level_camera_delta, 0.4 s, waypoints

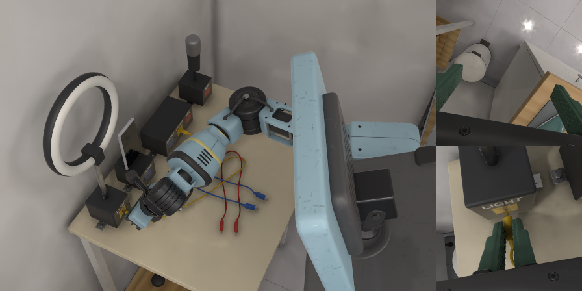R -231 1155 695, -53 80 26, 44 0 90, 11. L 22 871 144, 0 100 0, -17 0 -98, 110. Base. Camera 2024, 0 78 63, 100 0 0

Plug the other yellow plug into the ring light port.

R489500505500500500490 L500500500 B500500500
